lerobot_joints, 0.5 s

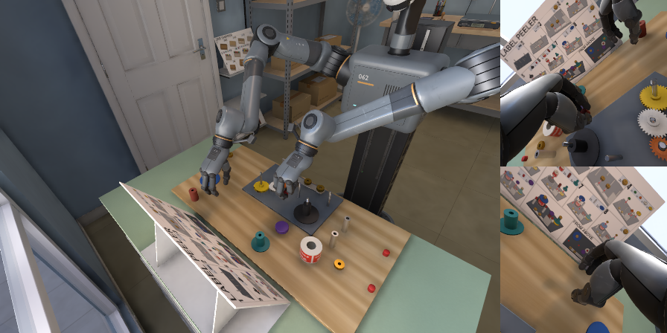R joints 106 62 -123 93 80 -28 56, 710 -226 95, 0 1 -100, 99 14 0, 40, tips 17 19 124, 26 75 124, 6 75 125, -13 40 67. L joints 114 38 -114 108 65 -52 103, 593 -44 107, 0 0 -100, -100 5 0, 5, tips 17 -37 123, 25 -58 124, 6 -59 124, -14 -42 56. Torso joints 606. Base. Camera 1032 288 662, -52 -57 -64, -70 71 -6
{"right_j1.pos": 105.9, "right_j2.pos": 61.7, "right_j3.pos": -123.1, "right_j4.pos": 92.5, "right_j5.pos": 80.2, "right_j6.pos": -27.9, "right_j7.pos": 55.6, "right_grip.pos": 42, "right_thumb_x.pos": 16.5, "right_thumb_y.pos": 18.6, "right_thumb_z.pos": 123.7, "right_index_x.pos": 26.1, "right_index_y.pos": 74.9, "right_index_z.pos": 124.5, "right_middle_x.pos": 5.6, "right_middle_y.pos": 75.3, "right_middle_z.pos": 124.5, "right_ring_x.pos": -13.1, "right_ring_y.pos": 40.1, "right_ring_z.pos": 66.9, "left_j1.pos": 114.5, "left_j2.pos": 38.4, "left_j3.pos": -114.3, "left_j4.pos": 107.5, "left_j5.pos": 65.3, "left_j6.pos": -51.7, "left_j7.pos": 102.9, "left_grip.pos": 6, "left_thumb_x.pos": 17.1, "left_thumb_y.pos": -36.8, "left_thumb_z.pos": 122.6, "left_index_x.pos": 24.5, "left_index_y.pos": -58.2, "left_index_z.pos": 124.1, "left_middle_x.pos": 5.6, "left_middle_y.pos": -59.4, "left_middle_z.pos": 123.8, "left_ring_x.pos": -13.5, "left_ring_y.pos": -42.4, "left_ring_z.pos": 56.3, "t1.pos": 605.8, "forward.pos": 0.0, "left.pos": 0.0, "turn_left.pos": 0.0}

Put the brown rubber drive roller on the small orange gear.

{"right_j1.pos": 99.8, "right_j2.pos": 56.7, "right_j3.pos": -122.2, "right_j4.pos": 74.3, "right_j5.pos": 89.1, "right_j6.pos": -30.9, "right_j7.pos": 52.6, "right_grip.pos": 42, "right_thumb_x.pos": 16.6, "right_thumb_y.pos": 18.5, "right_thumb_z.pos": 123.7, "right_index_x.pos": 26.4, "right_index_y.pos": 74.9, "right_index_z.pos": 124.5, "right_middle_x.pos": 5.6, "right_middle_y.pos": 75.3, "right_middle_z.pos": 124.5, "right_ring_x.pos": -13.2, "right_ring_y.pos": 40.3, "right_ring_z.pos": 66.2, "left_j1.pos": 116.5, "left_j2.pos": 25.6, "left_j3.pos": -110.1, "left_j4.pos": 105.3, "left_j5.pos": 68.7, "left_j6.pos": -58.1, "left_j7.pos": 112.0, "left_grip.pos": 0, "left_thumb_x.pos": 20.1, "left_thumb_y.pos": -57.8, "left_thumb_z.pos": 113.6, "left_index_x.pos": 23.5, "left_index_y.pos": -46.0, "left_index_z.pos": 119.1, "left_middle_x.pos": 5.6, "left_middle_y.pos": -48.6, "left_middle_z.pos": 119.0, "left_ring_x.pos": -13.3, "left_ring_y.pos": -41.7, "left_ring_z.pos": 56.9, "t1.pos": 605.6, "forward.pos": 0.0, "left.pos": 0.0, "turn_left.pos": 0.0}
